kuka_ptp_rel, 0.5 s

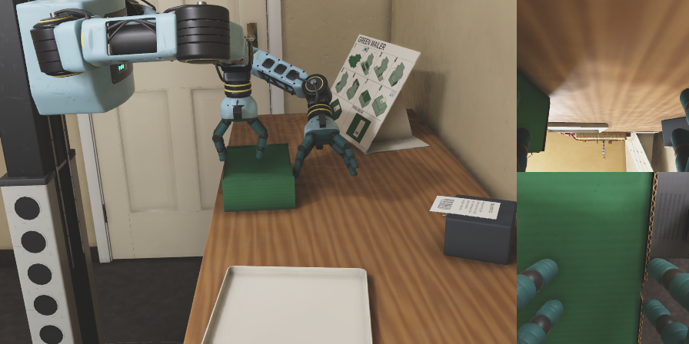R joints 96 21 -107 110 -90 74 87, 372 -17 103, -1 0 -100, -100 -3 1, 67, tips 19 -42 131, 19 41 131, -19 41 131, -19 -42 132. L joints 68 23 -89 60 -55 49 15, 566 -8 51, 3 -75 -67, 100 3 1, 112, tips 18 66 131, 19 -70 130, -19 -68 130, -19 66 131. Torso joints 721. Base. Camera 460 -1335 534, -4 94 -34, 100 2 -5

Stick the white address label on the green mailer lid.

R: PTP_REL {A1 1.34, A2 0.43, A3 1.64, A4 0.36, A5 2.05, A6 1.70, A7 -0.39}
R: GRIP(66.9)
L: PTP_REL {A1 0.13, A2 -1.06, A3 0.64, A4 -2.67, A5 0.64, A6 1.57, A7 -1.25}
L: SET_index({index_x 0.0, index_y 3.5, index_z 1.2})
